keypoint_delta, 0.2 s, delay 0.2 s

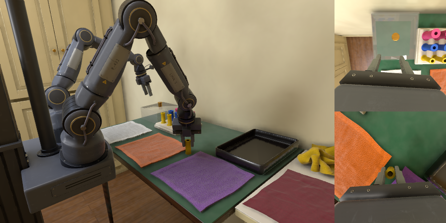R 63 367 803, 4 94 34, 99 1 -14, 25. L -138 234 1311, 22 97 14, 54 0 -84, 53. Base. Camera 412, -2 27 96, 100 7 0

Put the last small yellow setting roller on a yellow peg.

R500462501505500499496500501 L500500500 B500500500
